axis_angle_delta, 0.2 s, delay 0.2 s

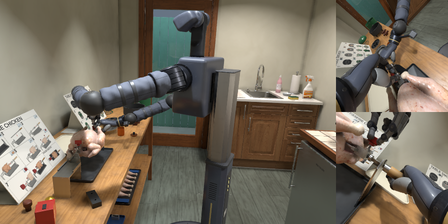R 607 131 77, 42 46 -78, 64 47 61, 0, tips 43 77 90, 19 38 69, 5 36 67, -10 34 62, -21 32 59. L 535 209 177, 0 0 -100, -24 97 0, 1, tips 21 -36 124, 16 -60 125, 6 -44 74, -10 -41 66, -22 -39 59. Base. Camera -394 1115 613, 45 -85 -27, -88 -48 4

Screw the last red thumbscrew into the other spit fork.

right position: -0.1 0.1 0.4; rotation: 0.98 0.14 0.12 4.1; thumb: -0.3 0.8 -1.0; index: 0.0 0.0 -0.7; middle: -0.1 0.4 -0.3; ring: 0.0 0.4 -0.1; little: 0.2 0.2 -0.3
left position: 0.4 0.1 0.0; rotation: 0.00 0.00 -1.00 50.9; gripper: 0.3; thumb: -1.4 0.3 0.0; index: 0.0 0.0 0.1; middle: 0.0 0.0 0.0; ring: 0.0 0.0 0.0; little: 0.0 0.0 0.0
base: 0.0 0.0 0.0
